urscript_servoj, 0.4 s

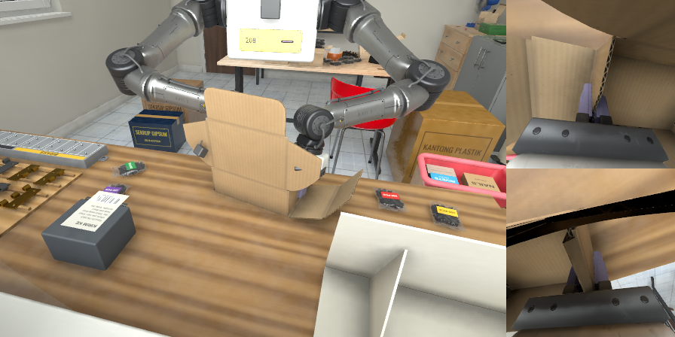R joints 67 25 -90 100 68 -85 96, 471 -65 38, 0 -2 -100, -34 -94 2, 13. L joints 63 34 -84 97 56 -73 45, 548 130 37, 24 -9 -97, -34 -94 0, 3. Torso joints 288. Base. Camera 1151 102 480, -83 -12 -54, -15 99 1
servoj([1.1679, 0.4375, -1.5743, 1.7380, 1.1786, -1.4862, 1.6738]) # right
rq_move(219) # right
servoj([1.1022, 0.6009, -1.4617, 1.6989, 0.9822, -1.2754, 0.7845]) # left
rq_move(248) # left
set_torso([0.288])
set_base([0.000, 0.000, 0.0000])

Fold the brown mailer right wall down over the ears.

servoj([1.1445, 0.4174, -1.5920, 1.6990, 1.1570, -1.4761, 1.6695]) # right
rq_move(231) # right
servoj([1.0957, 0.6072, -1.4649, 1.7012, 0.9739, -1.2668, 0.7844]) # left
rq_move(255) # left
set_torso([0.286])
set_base([0.000, 0.000, 0.0002])
